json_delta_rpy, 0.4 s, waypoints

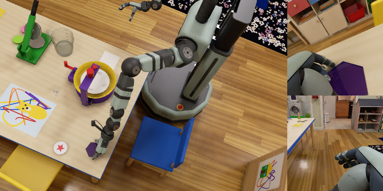R 482 -71 623, 39 65 -65, 89 -44 9, 81, tips 13 -10 103, 18 89 104, 3 90 105, -11 90 102. L 289 756 549, 34 12 -93, 31 -95 -1, 59, tips 13 11 103, 13 -84 105, 5 -37 62, -9 -34 55. Camera 121 1086 2059, 3 -43 -90, -92 -37 14

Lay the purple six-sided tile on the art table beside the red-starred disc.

{"right": {"position": {"x": 0.1, "y": 0.4, "z": 0.1}}, "left": {"position": {"x": 0.5, "y": -0.8, "z": -4.6}, "rotation": {"roll": 0.4, "pitch": 0.3, "yaw": 0.2}, "grip": 0.45, "thumb": {"thumb_x": -1.2, "thumb_y": -9.2, "thumb_z": 1.7}, "index": {"index_x": -0.7, "index_y": 7.8, "index_z": 1.0}, "middle": {"middle_x": 0.0, "middle_y": -0.3, "middle_z": 0.3}, "ring": {"ring_x": 0.0, "ring_y": 0.1, "ring_z": 0.8}}}
